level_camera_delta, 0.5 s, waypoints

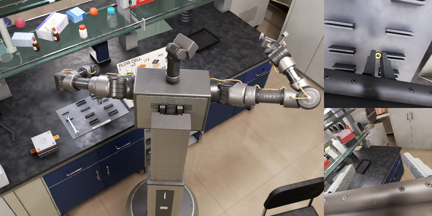R 635 1067 1433, 25 29 92, 94 18 -30, 110. L -358 1640 1456, 0 100 0, 87 0 49, 11. Base. Camera 1710, 3 76 65, 100 -3 0

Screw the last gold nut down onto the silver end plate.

R499500500 L349476372499427500497 B500500500
